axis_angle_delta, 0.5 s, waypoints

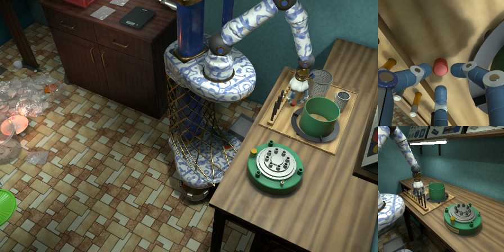R 356 266 50, 1 0 -100, 82 -57 0, 30, tips 0 -23 147, 20 11 146, -20 11 147. Base. Camera 1014 -939 1340, -51 40 -76, 62 78 0

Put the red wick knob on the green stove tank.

position: -0.1 0.1 -2.5; gripper: 2.2; thumb: 0.0 0.5 0.0; index: -0.4 -0.2 0.0; middle: 0.5 -0.2 0.0
